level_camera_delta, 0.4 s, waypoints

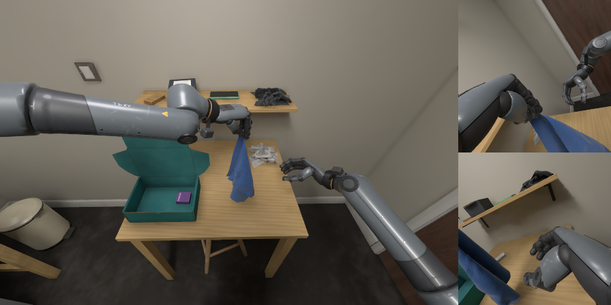R 214 496 435, -88 47 8, 9 -1 100, 36, tips 17 21 123, 26 73 124, 6 73 125, -15 74 121. L 49 326 446, 33 93 18, -81 38 -44, 0, tips 13 -46 123, 24 -49 125, 6 -53 127, -13 -47 121. Base. Head 0 42. Camera 1460, 0 67 74, 100 0 0

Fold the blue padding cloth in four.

R500499501501500500501t500499500i500500500m500500500r500500500 L500496496499517503500t508473487i498516493m500513493r499500500 B500500500 E499500
